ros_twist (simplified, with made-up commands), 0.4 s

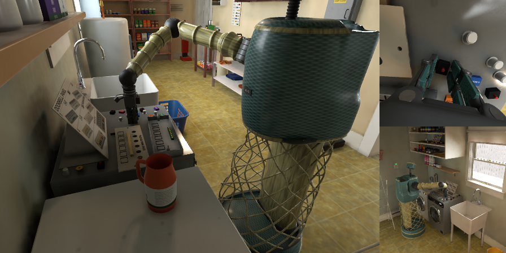R 689 -333 24, 0 -1 -100, -19 -98 1, 33. Base. Camera 718 813 573, -26 -84 -47, -96 29 1

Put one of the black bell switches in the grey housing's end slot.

twist: {linear: {x: 0.000, y: 0.001, z: 0.004}, angular: {x: 0.00, y: 0.00, z: 0.00}}
gripper: {position: 0.000}
cmd_vel: {linear: {x: 0.000, y: 0.000}, angular: {z: 0.000}}
